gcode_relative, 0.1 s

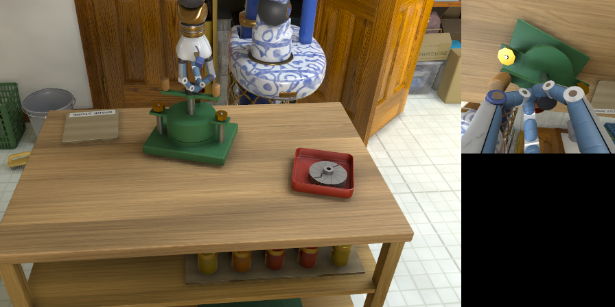R 480 -273 179, -1 1 -100, -38 -93 0, 6, tips 0 -7 141, 9 -7 139, -11 -10 137. Base. Camera 1572 -288 761, -80 8 -59, 9 100 2

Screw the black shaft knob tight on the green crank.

G91 G1 X0.5 Y-0.1 Z0.0 A0.3 B-0.1 C0.3 S49.8
M100 (thumb) 0.0 -3.0 -0.3
M100 (index) 3.9 2.9 0.5
M100 (middle) -5.1 3.5 0.7
M100 (base) -0.1 -0.2 -0.1
